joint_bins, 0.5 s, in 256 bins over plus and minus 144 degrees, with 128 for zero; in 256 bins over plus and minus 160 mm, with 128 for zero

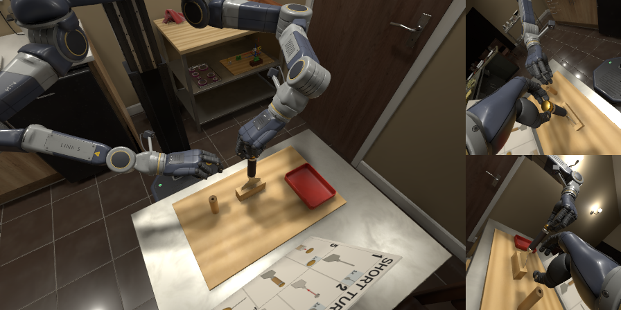R joints 46 75 -115 95 12 9 56, 488 9 973, 24 52 -82, 34 74 57, 43, tips 15 18 124, 24 77 125, 6 76 125, -10 40 66, -21 39 60. L joints 36 86 -86 66 119 -79 -72, 533 126 1040, 0 1 -100, 16 99 1, 21, tips 13 -29 124, 24 -65 125, 7 -65 125, -10 -40 60, -21 -39 54. Torso joints 638. Base. Camera 858 -103 1521, -56 28 -78, 49 87 -4

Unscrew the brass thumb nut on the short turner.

128 128 128 128 128 128 128 116 128 128 128 128 128 128 128 128 128 128 128 128 128 128 128 137 138 116 150 112 158 183 14 129 126 127 127 128 127 127 129 128 128 127 127 128 127 126 130 128 128 128
